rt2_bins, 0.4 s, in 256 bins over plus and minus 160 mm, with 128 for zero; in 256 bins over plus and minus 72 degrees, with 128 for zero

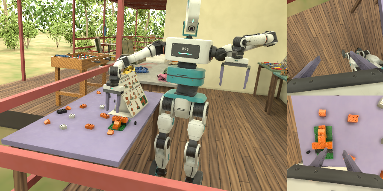R 553 -338 89, 1 0 -100, 1 -100 0, 65. L 329 361 326, 0 0 -100, 0 -100 0, 128. Base. Camera 1879 440 618, -89 -38 -26, -41 91 7

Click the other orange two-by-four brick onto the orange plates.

0 94 68 113 128 128 105 89 128 128 128 128 128 128 0 128 128 128
